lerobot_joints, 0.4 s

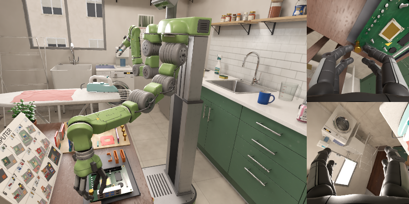R joints 72 -1 73 97 106 164 -14, 222 -631 1255, 24 -75 -62, 74 56 -39, 126, tips 18 -74 147, 18 74 147, -18 74 147, -18 -74 147. L joints 34 23 40 29 27 -112 37, 503 530 823, -11 14 -98, -82 -57 1, 22, tips 19 19 147, 18 -19 147, -18 -19 146, -18 19 146. Torso joints 713. Base. Camera 461 1096 1381, -28 -90 -34, -96 28 4
{"right_j1.pos": 72.3, "right_j2.pos": -0.5, "right_j3.pos": 73.3, "right_j4.pos": 97.2, "right_j5.pos": 105.8, "right_j6.pos": 164.2, "right_j7.pos": -13.9, "right_grip.pos": 100, "right_thumb_x.pos": 18.4, "right_thumb_y.pos": -73.9, "right_thumb_z.pos": 146.6, "right_index_x.pos": 18.4, "right_index_y.pos": 74.1, "right_index_z.pos": 146.9, "right_middle_x.pos": -18.4, "right_middle_y.pos": 73.7, "right_middle_z.pos": 146.7, "right_ring_x.pos": -18.4, "right_ring_y.pos": -73.7, "right_ring_z.pos": 146.7, "left_j1.pos": 33.5, "left_j2.pos": 22.8, "left_j3.pos": 39.6, "left_j4.pos": 29.3, "left_j5.pos": 26.7, "left_j6.pos": -112.5, "left_j7.pos": 37.4, "left_grip.pos": 18, "left_thumb_x.pos": 18.5, "left_thumb_y.pos": 19.3, "left_thumb_z.pos": 146.6, "left_index_x.pos": 18.4, "left_index_y.pos": -18.9, "left_index_z.pos": 146.7, "left_middle_x.pos": -18.4, "left_middle_y.pos": -18.8, "left_middle_z.pos": 146.5, "left_ring_x.pos": -18.4, "left_ring_y.pos": 18.6, "left_ring_z.pos": 146.4, "t1.pos": 713.5, "forward.pos": 0.0, "left.pos": 0.0, "turn_left.pos": 0.0}

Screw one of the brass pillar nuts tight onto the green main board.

{"right_j1.pos": 72.4, "right_j2.pos": -0.6, "right_j3.pos": 74.0, "right_j4.pos": 96.6, "right_j5.pos": 105.9, "right_j6.pos": 164.1, "right_j7.pos": -13.8, "right_grip.pos": 100, "right_thumb_x.pos": 18.4, "right_thumb_y.pos": -73.8, "right_thumb_z.pos": 146.7, "right_index_x.pos": 18.4, "right_index_y.pos": 74.0, "right_index_z.pos": 147.0, "right_middle_x.pos": -18.4, "right_middle_y.pos": 73.6, "right_middle_z.pos": 146.7, "right_ring_x.pos": -18.4, "right_ring_y.pos": -73.6, "right_ring_z.pos": 146.7, "left_j1.pos": 34.8, "left_j2.pos": 31.7, "left_j3.pos": 39.3, "left_j4.pos": 14.0, "left_j5.pos": 32.1, "left_j6.pos": -114.7, "left_j7.pos": 91.1, "left_grip.pos": 18, "left_thumb_x.pos": 18.5, "left_thumb_y.pos": 19.2, "left_thumb_z.pos": 146.6, "left_index_x.pos": 18.4, "left_index_y.pos": -19.2, "left_index_z.pos": 146.9, "left_middle_x.pos": -18.4, "left_middle_y.pos": -18.8, "left_middle_z.pos": 146.3, "left_ring_x.pos": -18.4, "left_ring_y.pos": 18.9, "left_ring_z.pos": 146.5, "t1.pos": 711.6, "forward.pos": 0.1, "left.pos": 0.0, "turn_left.pos": 0.0}
